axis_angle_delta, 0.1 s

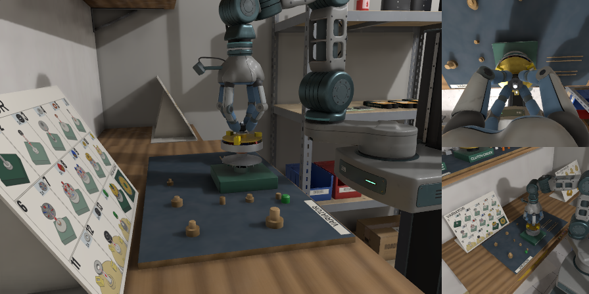R 461 -23 1021, -1 1 -100, -77 -64 0, 25, tips 0 -22 157, 22 0 157, 0 23 157, -23 0 157. Base. Camera 693 725 1154, -23 -94 -24, -97 24 -2

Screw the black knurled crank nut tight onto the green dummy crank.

position: 0.0 0.0 0.0; rotation: 0.00 -0.02 -1.00 1.9; gripper: 1.0; thumb: 0.1 0.9 -0.4; index: -1.4 0.2 -0.6; middle: 0.4 -1.5 -0.7; ring: 1.4 0.2 -0.6
base: 0.0 0.0 0.0
